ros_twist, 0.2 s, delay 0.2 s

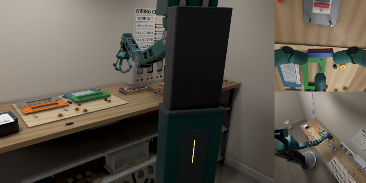R 667 165 166, -9 15 -98, -100 -1 9, 38, tips 0 -30 136, 27 15 137, -18 10 132. Base. Camera -887 389 503, 93 -21 -29, -21 -98 2

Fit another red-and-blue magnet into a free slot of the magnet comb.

twist: {linear: {x: 0.000, y: 0.004, z: -0.002}, angular: {x: 0.00, y: 0.00, z: 0.00}}
gripper: {position: 0.023}
thumb: {thumb_x: 0.000, thumb_y: 0.000, thumb_z: 0.000}
index: {index_x: 0.000, index_y: 0.000, index_z: 0.000}
middle: {middle_x: 0.000, middle_y: 0.000, middle_z: 0.000}
cmd_vel: {linear: {x: 0.029, y: 0.000}, angular: {z: -0.17}}
